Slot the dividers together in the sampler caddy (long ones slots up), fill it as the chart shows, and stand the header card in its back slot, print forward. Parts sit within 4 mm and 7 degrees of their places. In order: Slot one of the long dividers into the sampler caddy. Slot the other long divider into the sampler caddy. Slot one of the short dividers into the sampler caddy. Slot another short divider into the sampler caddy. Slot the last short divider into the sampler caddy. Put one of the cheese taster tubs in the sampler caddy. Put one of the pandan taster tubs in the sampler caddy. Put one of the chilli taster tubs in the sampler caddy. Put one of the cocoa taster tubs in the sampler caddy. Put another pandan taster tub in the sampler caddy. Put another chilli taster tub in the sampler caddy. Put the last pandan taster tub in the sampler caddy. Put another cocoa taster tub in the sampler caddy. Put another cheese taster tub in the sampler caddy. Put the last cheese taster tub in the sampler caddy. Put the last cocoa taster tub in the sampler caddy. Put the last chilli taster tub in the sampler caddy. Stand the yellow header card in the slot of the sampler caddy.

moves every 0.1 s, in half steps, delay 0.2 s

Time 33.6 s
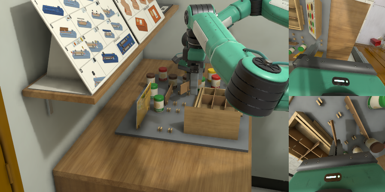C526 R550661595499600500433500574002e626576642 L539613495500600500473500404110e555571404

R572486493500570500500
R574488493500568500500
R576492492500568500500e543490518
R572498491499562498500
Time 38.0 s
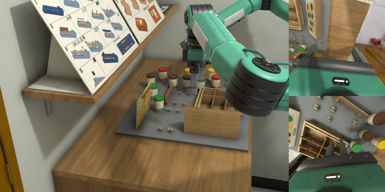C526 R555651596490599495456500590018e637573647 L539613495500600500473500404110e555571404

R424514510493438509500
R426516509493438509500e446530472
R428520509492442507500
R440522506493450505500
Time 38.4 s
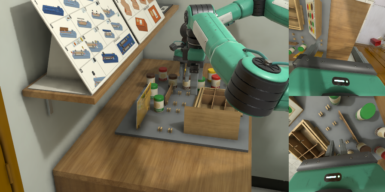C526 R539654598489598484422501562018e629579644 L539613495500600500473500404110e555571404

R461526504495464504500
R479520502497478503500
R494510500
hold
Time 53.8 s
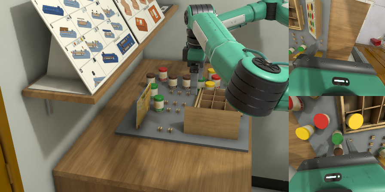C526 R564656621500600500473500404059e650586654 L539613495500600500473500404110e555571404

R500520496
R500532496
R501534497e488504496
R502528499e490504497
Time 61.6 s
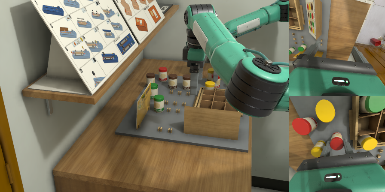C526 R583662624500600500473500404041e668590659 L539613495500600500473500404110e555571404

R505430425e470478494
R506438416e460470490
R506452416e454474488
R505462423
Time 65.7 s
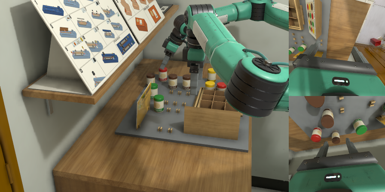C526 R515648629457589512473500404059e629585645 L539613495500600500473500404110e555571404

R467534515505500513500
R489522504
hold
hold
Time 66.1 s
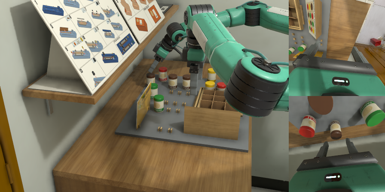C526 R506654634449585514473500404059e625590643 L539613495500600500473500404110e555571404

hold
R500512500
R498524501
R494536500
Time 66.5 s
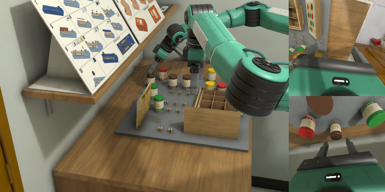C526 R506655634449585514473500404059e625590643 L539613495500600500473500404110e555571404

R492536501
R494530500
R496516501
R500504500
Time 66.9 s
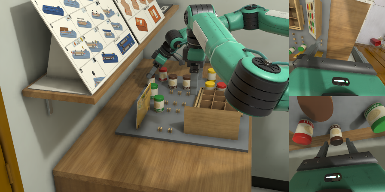C526 R504663634449585514473500404059e623594641 L539613495500600500473500404110e555571404

hold
R503498497500500500480
hold
hold
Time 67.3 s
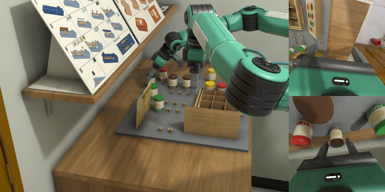C526 R504664634449585514473500404059e622595641 L539613495500600500473500404110e555571404

R502498499500500500496
R503496497
R506482493
R513466484
R532458462
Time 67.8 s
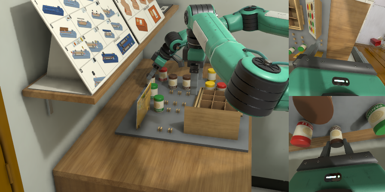C526 R504664634449585514473500404041e622595641 L539613495500600500473500404110e555571404

R550460440
R561466425
R563470420
R566476416e519480510
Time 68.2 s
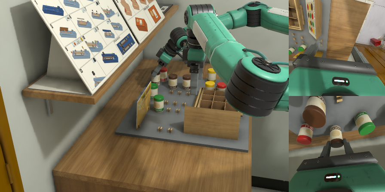C526 R511656625449585514473500404041e626591644 L539613495500600500473500404110e555571404

R566478416e513480506
R568480416e510484505
R566482416e502486499
R566484416e497492497
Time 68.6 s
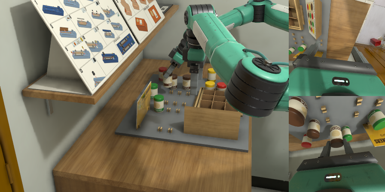C526 R525651608449585514473500404041e632586647 L539613495500600500473500404110e555571404

R567484414e491490493
R567484414e489494494
R566486416500500500500e483492489
R566488416
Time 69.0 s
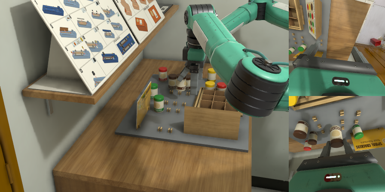C526 R538648591449585514473500404041e632584647 L539613495500600500473500404110e555571404

R564490417
R561494420
R558500428
R544508447
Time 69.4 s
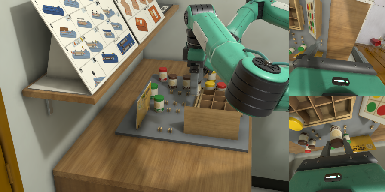C526 R552646574449585514473500404041e628582644 L539613495500600500473500404110e555571404

R527512466
R515510483
hold
hold
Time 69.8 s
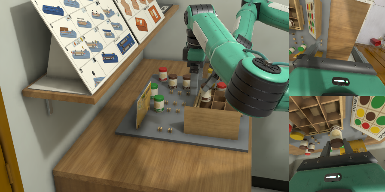C526 R559648563449585514473500404041e622582640 L539613495500600500473500404110e555571404

hold
R502498499
R502500499
R502510499
R502522499
R500534500
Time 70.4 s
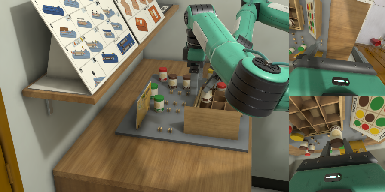C526 R560648563449585514473500404041e622583640 L539613495500600500473500404110e555571404

R500544500
R502548499e488522492
R502544499
R504534499
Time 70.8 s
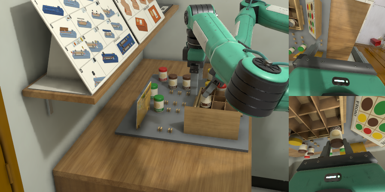C526 R559655563449585514473500404041e621587640 L539613495500600500473500404110e555571404

R504522499500500500513
R502508499
hold
hold
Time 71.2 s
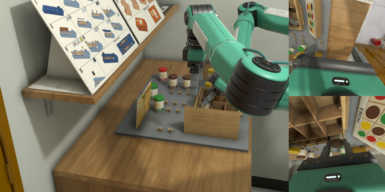C526 R560662563449585514473500404041e620590639 L539613495500600500473500404110e555570404

R500496500
R498480501
R495460504
R478446519
R454444535500502500505
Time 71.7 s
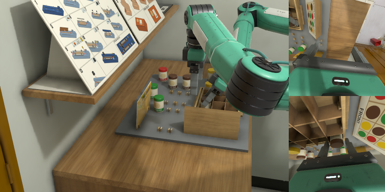C526 R559662563449585514473500404054e620590639 L539613495500600500473500404110e555570404

R432454552500506500500
R422470558500508500500
R421484561500512500500
R418492564501514502500
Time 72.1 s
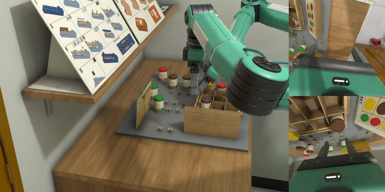C526 R550651570449585515471500404054e623584641 L539613495500600500473500404110e555570404

R419496563501514502500
R419498563500516500500
R419502562500516500500e472504479
R421504561501514502500e469506476
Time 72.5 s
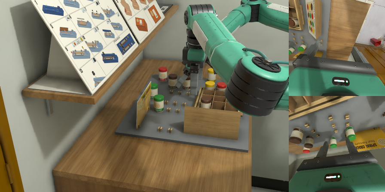C526 R533649583451585520463500407059e621584640 L539613495500600500473500404110e555570404

R424508557501514502500e472510477
R432512552501512502500e472514477
R452518538501508502500
R473518523501506502500
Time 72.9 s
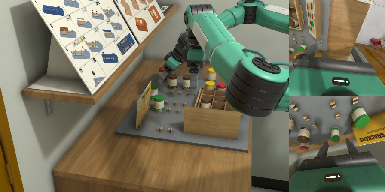C526 R516651596454585525453500412059e616585636 L539613495500600500473500404110e555571404

R489514511
hold
R501498497500500500500
hold
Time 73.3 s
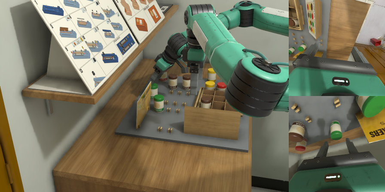C526 R508655602454585527449500414059e613588633 L539613495500600500473500404110e555571404

hold
R501510502
R497524503
R495536504
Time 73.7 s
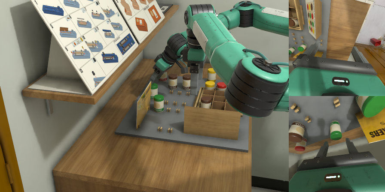C526 R508655602455585527449500414059e612588633 L539613495500600500473500404110e555571404

R493538505
R495530504
R497516503500500500480
hold
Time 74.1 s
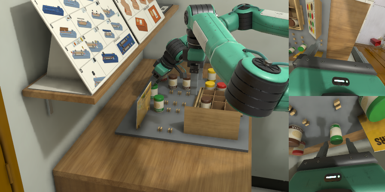C526 R507662603455585527449500414059e611591632 L539613495500600500473500404110e555571404

hold
R502498499500500500496
R504496499
R510480498500506500500
R524460495501514502500
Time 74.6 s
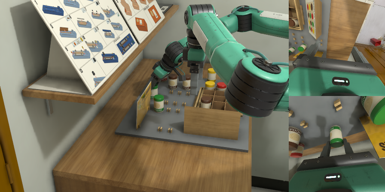C526 R506664604455585527449500414041e611593631 L539613495500600500473500404110e555571404

R554446490501528502500
R583444483500540500500
R603450477499550498500
R609458477499554498500
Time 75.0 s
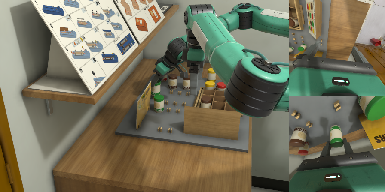C526 R511658603457584532440500420041e612589633 L539613495500600500473500404110e555571404

R613464476499556498500
R615464475500558500500e504478500
R615468475500558500500
R615470475499556498500e504472499
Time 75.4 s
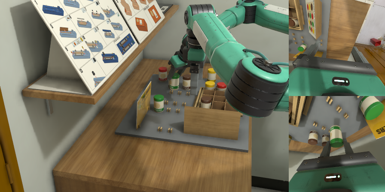C526 R533648598471585545415499447041e616584636 L539613495500600500473500404110e555571404

R612476474499552498500e503448492
R606482474501546497500e503428486
R582496479501534497500e501442485
R554508485499522498500e498472490
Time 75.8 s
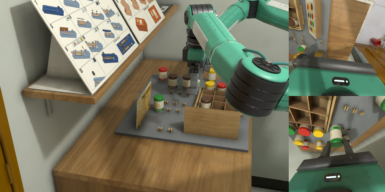C526 R556642593490585552401499483041e618577636 L539613495500600500473500404110e555571404

R525510492499512498500
hold
hold
hold
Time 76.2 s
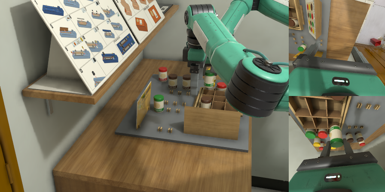C526 R568643590500585553400500501041e618569634 L539613495500600500473500404110e555571404

R504498499
hold
hold
R504500500
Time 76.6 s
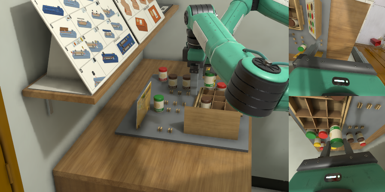C526 R568643590501585553400500501041e618569634 L539613495500600500473500404110e555571404

hold
hold
hold
R502508499
R502522499
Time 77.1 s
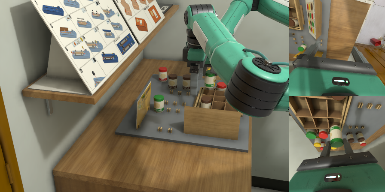C526 R568643590501585553400500501041e618569634 L539613495500600500473500404110e555571404

R502542499
R500556500
R502562499
R502556499499500503500
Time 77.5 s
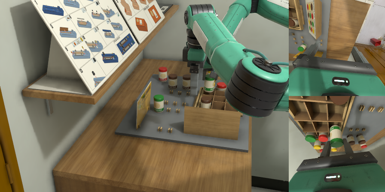C526 R568650590501585553400500501041e617572634 L539613495500600500473500404110e555571404

R502544499
R502530499
R502516499
R502508499500500500513
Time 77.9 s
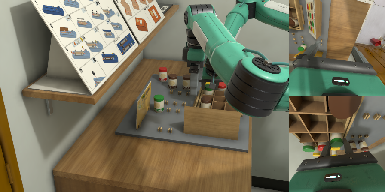C526 R568661590500585553400500501041e614579633 L539613495500600500473500404110e555571404

hold
hold
hold
R502494499
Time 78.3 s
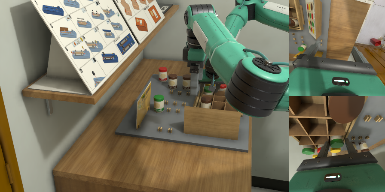C526 R568663590501585553400500501054e614580633 L539613495500600500473500404110e555571404

R502476499500498500500
R498454505500496500500
R485436523500492500500
R470428544500486500505e532458516
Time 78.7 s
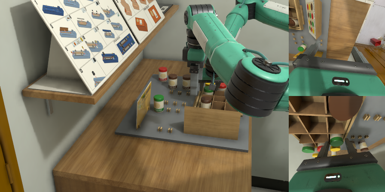C526 R568660590500585553400500500054e614579633 L539613495500600500473500404110e555571404

R454440565500482500500
R444460577500482500500
R439480586500480500500
R436490589501480502500
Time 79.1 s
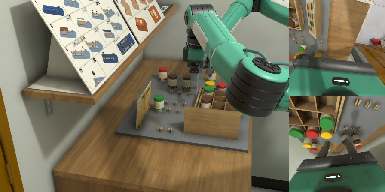C526 R560647600495585552400500490054e621572637 L539613495500600500473500404110e555571404

R436498589501478502500
R437504587503478501500
R437508587502478499500
R434510585500478500500e499514503
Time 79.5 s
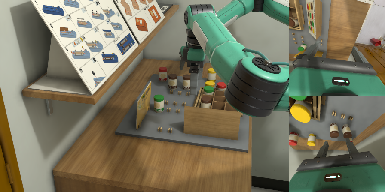C526 R547646618487585551403500475059e627572641 L539613495500600500473500404110e555571404

R434512585501478502500e496512500
R437514587501480502500
R441518581501482502500
R446522570501484502500
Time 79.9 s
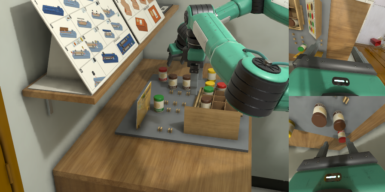C526 R533648637480585549408501461059e628575643 L539613495500600500473500404110e555571404

R460524552501488502500
R477524530501492502500
R489514511
R498504501
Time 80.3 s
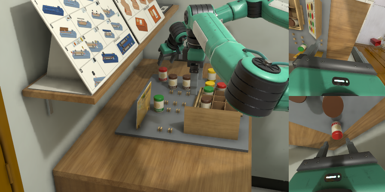C526 R523653651475585547412500452059e626580642 L539613495500600500473500404110e555571404

hold
hold
hold
hold
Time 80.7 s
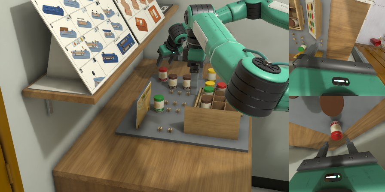C526 R522655651474585546413500451059e625581642 L539613495500600500473500404110e555571404

R501498497
hold
R499496498
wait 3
R503510501
R500524506
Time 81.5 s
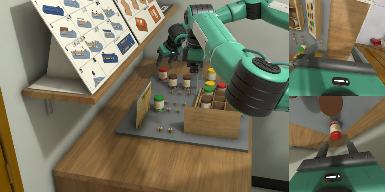C526 R522654651474585546413500451059e625581642 L539613495500600500473500404110e555571404

R497536510
R497538508
R498528505
R499516503
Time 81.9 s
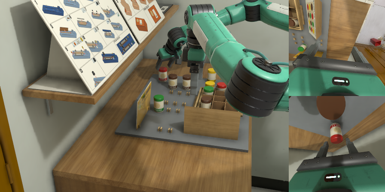C526 R521660653474585546413500451059e624583641 L539613495500600500473500404110e555571404

R501504502
hold
hold
R501498497500500500480
